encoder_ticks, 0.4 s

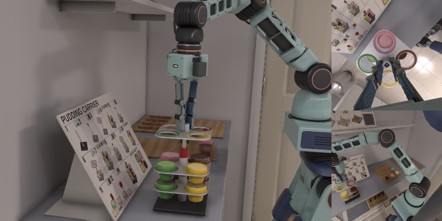R joints -15 45 51 75 -35 76 103, 447 400 237, 1 -1 -100, -60 -80 0, 23. Torso joints 407. Base. Camera 368 1407 474, 13 -97 -20, -99 -14 3
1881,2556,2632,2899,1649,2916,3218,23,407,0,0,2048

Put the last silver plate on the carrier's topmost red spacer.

1878,2573,2613,2931,1638,2870,3229,13,407,0,0,2048
